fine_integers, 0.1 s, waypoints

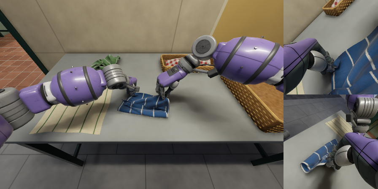R 490 -101 100, 0 1 -100, -18 98 1, 0, tips 15 43 126, 21 54 127, 4 51 126, -13 47 122. L 568 51 24, 1 0 -100, -96 29 -1, 0, tips 13 -44 125, 22 -54 127, 4 -50 125, -13 -47 122. Base. Head 0 49. Camera 179 0 461, 66 0 -75, 0 -100 0
48993,-10093,9962,2759,-31275,-218,0,1465,4264,12564,2063,5417,12664,370,5134,12605,-1273,4670,12159,56800,5063,2410,-18680,25181,-33,0,1312,-4442,12510,2232,-5356,12658,443,-5044,12548,-1251,-4689,12206,0,0,0,8,8499

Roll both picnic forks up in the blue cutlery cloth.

48993,-10097,9960,2771,-31273,-452,35,1701,6583,11704,1968,4013,12141,447,4419,12233,-1271,4716,12157,55824,6001,4252,-18860,25023,-72,80,1680,-6562,11709,1939,-3939,12132,478,-4466,12257,-1251,-4681,12206,16,5,1,128,8435
